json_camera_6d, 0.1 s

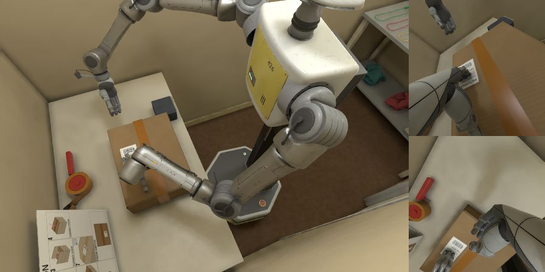R -418 -111 1060, 35 94 -5, -18 12 98, 16, tips 16 34 134, 25 66 135, 6 66 135, -11 67 131. L -280 174 1022, 7 62 78, 54 63 -55, 104, tips 6 39 115, 25 -143 112, 7 -144 112, -12 -143 108. Base. Camera 1886, 2 -49 -87
{"right": {"position": [-0.418, -0.111, 1.060], "rotation": [-0.921, 0.331, -0.208, -0.178, 0.118, 0.977], "gripper": 0.016, "thumb": [0.016, 0.034, 0.134], "index": [0.025, 0.066, 0.135], "middle": [0.006, 0.066, 0.135], "ring": [-0.011, 0.067, 0.131]}, "left": {"position": [-0.280, 0.174, 1.022], "rotation": [0.837, -0.463, 0.292, 0.543, 0.631, -0.554], "gripper": 0.104, "thumb": [0.006, 0.039, 0.115], "index": [0.025, -0.143, 0.112], "middle": [0.007, -0.144, 0.112], "ring": [-0.012, -0.143, 0.108]}, "base": [0.000, 0.000, 0.000]}

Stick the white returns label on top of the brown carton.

{"right": {"position": [-0.418, -0.110, 1.061], "rotation": [-0.921, 0.330, -0.207, -0.178, 0.118, 0.977], "gripper": 0.016, "thumb": [0.016, 0.035, 0.134], "index": [0.025, 0.066, 0.135], "middle": [0.006, 0.066, 0.135], "ring": [-0.011, 0.067, 0.131]}, "left": {"position": [-0.278, 0.177, 1.024], "rotation": [0.837, -0.465, 0.288, 0.539, 0.617, -0.574], "gripper": 0.104, "thumb": [0.006, 0.040, 0.115], "index": [0.025, -0.143, 0.112], "middle": [0.008, -0.136, 0.116], "ring": [-0.012, -0.143, 0.109]}, "base": [0.000, 0.000, 0.000]}
